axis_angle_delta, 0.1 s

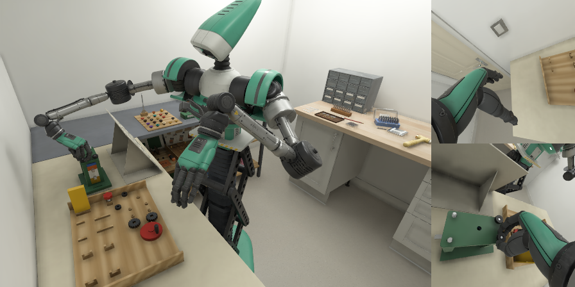R 423 -468 1030, -1 0 -100, -63 78 1, 17, tips 16 32 124, 24 63 125, 6 64 125, -10 40 62, -21 40 56. L 495 226 1234, 0 0 -100, -100 0 0, 96, tips 15 12 123, 21 -106 124, 4 -106 125, -13 -107 122, -28 -104 102. Base. Camera 874 546 1631, -73 -48 -48, -55 83 2

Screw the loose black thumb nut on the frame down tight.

right position: 0.0 0.0 0.0; rotation: -0.02 -0.03 -1.00 16.5; gripper: 0.1; thumb: 0.3 3.3 -1.6; index: -0.4 -2.0 -0.8; middle: -0.1 -1.8 -0.9; ring: 0.0 0.0 -0.3; little: 0.0 0.0 -0.2
left position: 0.0 0.0 0.0
base: 0.0 0.0 0.0
